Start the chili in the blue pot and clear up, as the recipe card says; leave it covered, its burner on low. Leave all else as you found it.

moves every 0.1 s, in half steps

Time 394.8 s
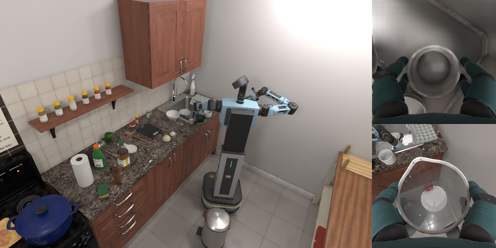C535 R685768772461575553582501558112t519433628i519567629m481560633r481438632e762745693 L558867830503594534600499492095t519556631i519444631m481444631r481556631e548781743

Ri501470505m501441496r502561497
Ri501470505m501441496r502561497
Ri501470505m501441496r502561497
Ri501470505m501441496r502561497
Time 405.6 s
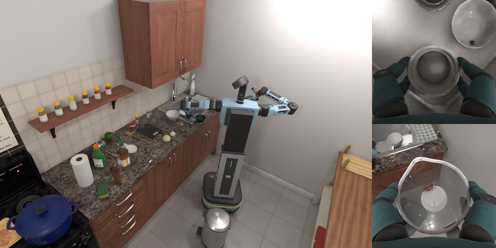C535 R685768772461575553582501558112t519433628i519567629m481560633r481438632e762745694 L526867785497594534600500509082t519548631i519450631m481451631r481548631e513762712

Ri501470505m501441496r502561497 Lt500511500i500490500
Ri501470505m501441496r502561497 Lt500506500i500496500m500495500r500506500
Ri501470505m501441496r502561497
Ri501470505m501441496r502561497
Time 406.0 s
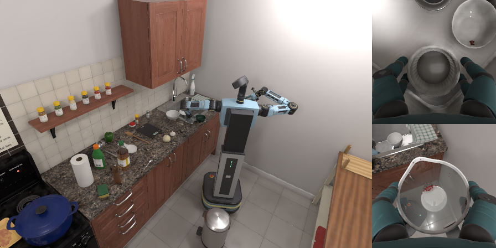C535 R685768772461575553582501558112t519433628i519567629m481560633r481438632e762745694 L526867785497594534600500509096t519556631i519444631m481444631r481555631e513762712

Ri501470505m501441496r502561497
Ri501470505m501441496r502561497 L500498498
Ri501470505m501441496r502561497
Ri501470505m501441496r502561497
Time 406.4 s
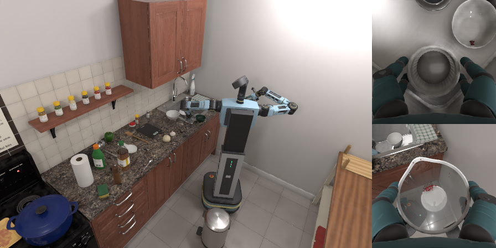C535 R685768772461575553582501558112t519433628i519567629m481560633r481438632e762745694 L526867785497594534600500509095t519556631i519445631m481444631r481555631e513762712

Ri501470505m501441496r502561497
Ri501470505m501441496r502561497
Ri501470505m501441496r502561497
Ri501470505m501441496r502561497
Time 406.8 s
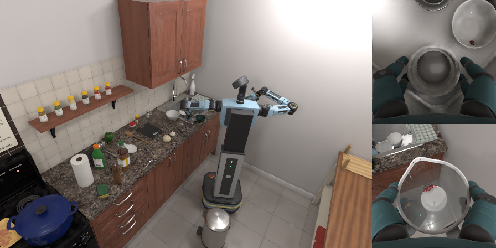C535 R685768772461575553582501558112t519433628i519567629m481560633r481438632e762745694 L526867785497594534600500509095t519556631i519445631m481444631r481555631e513762712

Ri501470505m501441496r502561497
Ri501470505m501441496r502561497
Ri501470505m501441496r502561497
Ri501470505m501441496r502561497
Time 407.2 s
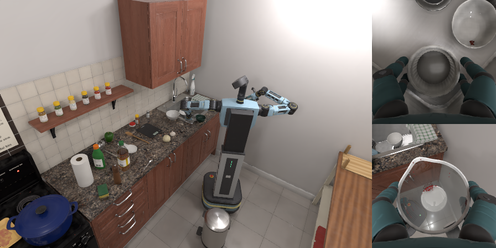C535 R685768772461575553582501558112t519433628i519567629m481560633r481438632e762745694 L526867785497594534600500509095t519556631i519445631m481444631r481555631e513762712

Ri501470505m501441496r502561497
Ri501470505m501441496r502561497
Ri501470505m501441496r502561497
Ri501470505m501441496r502561497
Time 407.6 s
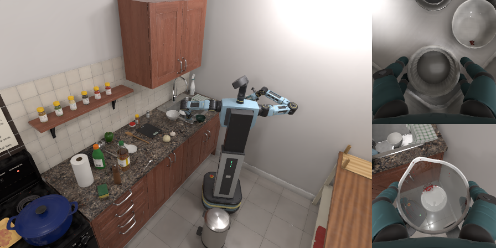C535 R685768772461575553582501558112t519433628i519567629m481560633r481438632e762745694 L526867785497594534600500509095t519556631i519445631m481444631r481555631e513762712

Ri501470505m501441496r502561497
Ri501470505m501441496r502561497
Ri501470505m501441496r502561497
Ri501470505m501441496r502561497
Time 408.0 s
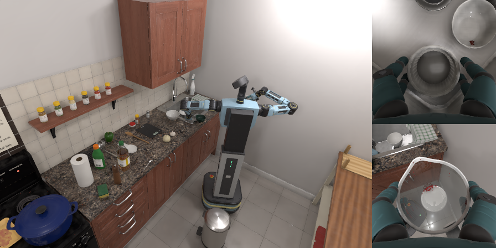C535 R685768772461575553582501558112t519433628i519567629m481560633r481438632e762745694 L526867785497594534600500509095t519556631i519445631m481444631r481555631e513762712

Ri501470505m501441496r502561497
Ri501470505m501441496r502561497
Ri501470505m501441496r502561497
Ri501470505m501441496r502561497
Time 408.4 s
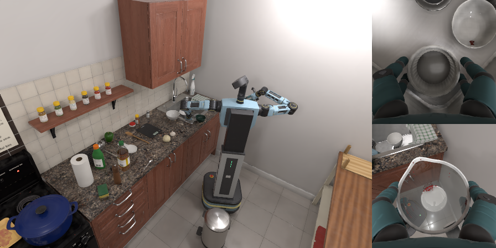C535 R685768772461575553582501558112t519433628i519567629m481560633r481438632e762745694 L526867785497594534600500509095t519556631i519445631m481444631r481555631e513762712

Ri501470505m501441496r502561497
Ri501470505m501441496r502561497
Ri501470505m501441496r502561497
Ri501470505m501441496r502561497
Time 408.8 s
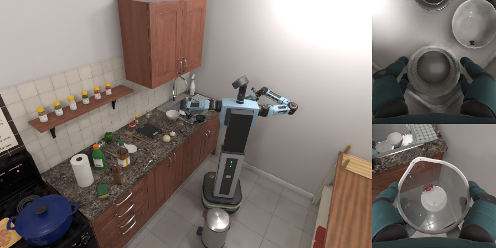C535 R685768772461575553582501558112t519433628i519567629m481560633r481438632e762745694 L526867785497594534600500509095t519556631i519445631m481444631r481555631e513762712

Ri501470505m501441496r502561497
Ri501470505m501441496r502561497
Ri501470505m501441496r502561497
Ri501470505m501441496r502561497
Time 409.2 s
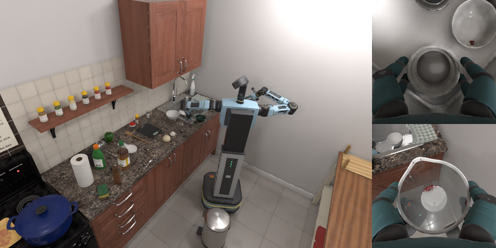C535 R685768772461575553582501558112t519433628i519567629m481560633r481438632e762745694 L526867785497594534600500509095t519556631i519445631m481444631r481555631e513762712

Ri501470505m501441496r502561497
Ri501470505m501441496r502561497 L500492498
Ri501470505m501441496r502561497 L500474498
Ri501470505m501441496r502561497 L500446498
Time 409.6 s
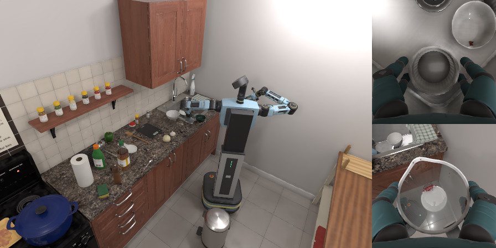C535 R685768772461575553582501558112t519433628i519567629m481560633r481438632e762745694 L526864785497594534600500509095t519556631i519445631m481444631r481555631e513762711

Ri501470505m501441496r502561497 L502410498
Ri501470505m501441496r502561497 L502380498
Ri501470505m501441496r502561497 L502360498
Ri501470505m501441496r502561497 L502352498
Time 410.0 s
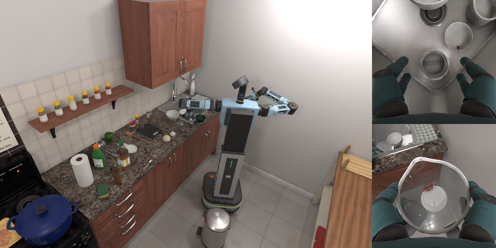C535 R685768772461575553582501558112t519433628i519567629m481560633r481438632e762745694 L526844785497594534600500509095t519556631i519445631m481444631r481555631e510753705

Ri501470505m501441496r502561497 L505350497500498500500
Ri501470505m501441496r502561497 L513358494498494502500t500489501i500508500m500509500r500492500
Ri501470505m501441496r502561497 L533374488495486503500t500487501i500511500m500512500r500489500
Ri501470505m501441496r502561497 L560396477493476507500t500488500i500511500m500511500r500489500
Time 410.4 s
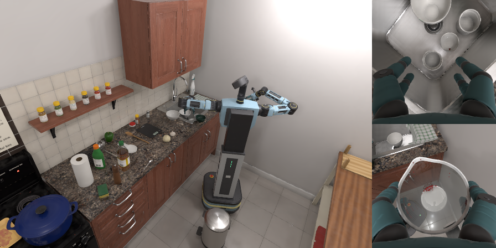C535 R684768772461575553582501558112t519433628i519567629m481560633r481438632e762745694 L529821784494594533599501514077t519546632i519452631m481452631r481548632e508746697

Ri501470505m501441496r502561497 L592420467488462510500t500489500i500511500m500511500r500490500
Ri501470505m501441496r502561497 L614440457486452511500t500489500i500511500m500511500r500489500
Ri501470505m501441496r502561497 L631454455485444513500t500488500i500511500m500511500r500489500
Ri501470505m501441496r502561497 L638462450485440515500t500488500i500511500m500512500r500489500e533550621
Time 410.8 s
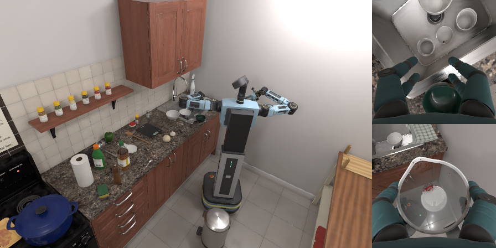C535 R685768772462575553582501558112t519433628i519567629m481560633r481438632e762745694 L548811776480596522591510540052t519532631i519464632m481464631r481536632e509749704

Ri501470505m501441496r502561497 L640464450484440517500t500488500i500512500m500512500r500489500
Ri501470505m501441496r502561497 L632464453484444517500t500489500i500512500m500512500r500488500
Ri501470505m501441496r502561497 L610470459487452514500t500494500i500512500m500511500r500487500
Ri501470505m501441496r502561497 L582478469490466510500t500496499i500506499m500506499r500494499e556512589
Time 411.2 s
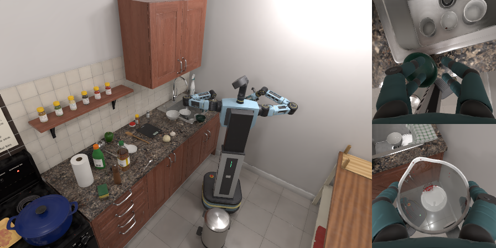C535 R685768772462575553582501558112t519433628i519567629m481560633r481438632e762745694 L569805769467594506573521565027t519521631i519477632m481477631r481523632e519757726

Ri501470505m501441496r502561497 L545488480493480505500m500502499r500497499
Ri501470505m501441496r502561497 Lt500494498i500508497m500508497r500492497
Ri501470505m501441496r502561497 Lt500499500i500503500m500502500r500497500
Ri501470505m501441496r502561497 L500500498500500500500t500495499i500509498m500509498r500491498
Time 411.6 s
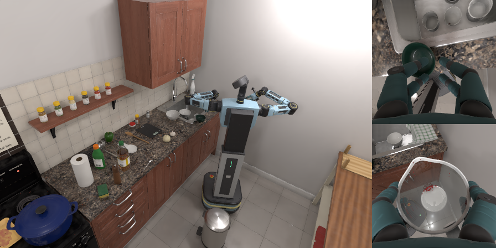C535 R685768772461575554582501558112t519433628i519567629m481560633r481438632e762745693 L572804767465594502568524569018t519517630i519482630m481482630r481518630e523757732

Ri501470505m501441496r502561497 Lt500502501i500499501m500499501r500501501
Ri501470505m501441496r502561497 Lm500498501r500502501
Ri501470505m501441496r502561497
Ri501470505m501441496r502561497
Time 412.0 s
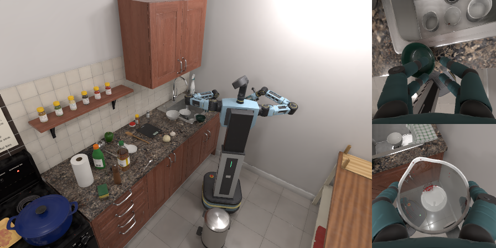C535 R685768772461575553582501558112t519433628i519567629m481560633r481438632e762745694 L573804767465594502568524569020t519518631i519482631m481482631r481518631e523757732

Ri501470505m501441496r502561497 L497506495
Ri501470505m501441496r502561497 L493522495e497498495
Ri501470505m501441496r502561497 L489542492e492498490
Ri501470505m501441496r502561497 L484566489e491504486
